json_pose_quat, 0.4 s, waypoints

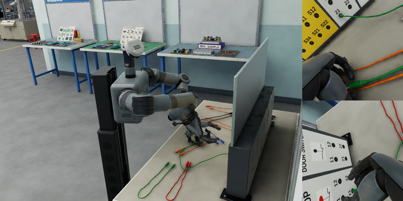R 542 -237 204, 97 5 -23, -17 -55 -82, 36, tips 17 21 124, 26 73 125, 6 73 125, -13 40 67. L 425 -16 -1, 1 1 -100, -92 40 0, 11, tips 18 -27 107, 26 -65 109, 6 -44 75, -13 -40 67. Base. Camera 492 -1497 921, -20 90 -39, 98 19 -6
{"right": {"position": [0.542, -0.237, 0.204], "rotation": [0.310, -0.697, 0.361, -0.536], "gripper": 0.036, "thumb": [0.017, 0.021, 0.124], "index": [0.026, 0.073, 0.125], "middle": [0.006, 0.073, 0.125], "ring": [-0.013, 0.040, 0.067]}, "left": {"position": [0.425, -0.016, -0.001], "rotation": [0.006, -0.546, 0.838, 0.002], "gripper": 0.011, "thumb": [0.018, -0.027, 0.107], "index": [0.026, -0.065, 0.109], "middle": [0.006, -0.044, 0.075], "ring": [-0.013, -0.040, 0.067]}, "base": [0.000, 0.000, 0.000]}

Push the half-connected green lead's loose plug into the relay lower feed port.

{"right": {"position": [0.543, -0.236, 0.203], "ring": [-0.013, 0.040, 0.066]}, "left": {"position": [0.425, -0.015, -0.005], "rotation": [0.006, -0.546, 0.838, 0.006], "gripper": 0.004, "thumb": [0.018, -0.030, 0.107], "index": [0.025, -0.059, 0.109], "middle": [0.006, -0.044, 0.074], "ring": [-0.013, -0.040, 0.066]}}
